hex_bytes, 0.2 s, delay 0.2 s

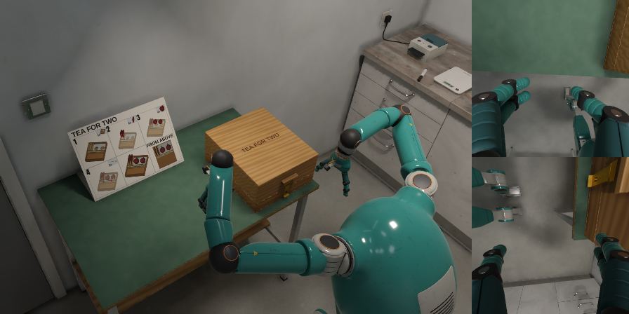R 443 1291 1199, -6 100 6, -60 -9 80, 126, tips 0 -76 145, 12 74 146, -12 74 147. L -9 1222 1005, -7 99 9, 81 0 59, 60, tips 0 40 146, 12 -38 147, -12 -37 146. Base. Camera 1446, 4 70 71, 100 -5 0

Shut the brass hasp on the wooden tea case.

5E97DF79880080080000080080080080080080080080080080080080080080080084C800800800800800800800800800800800800
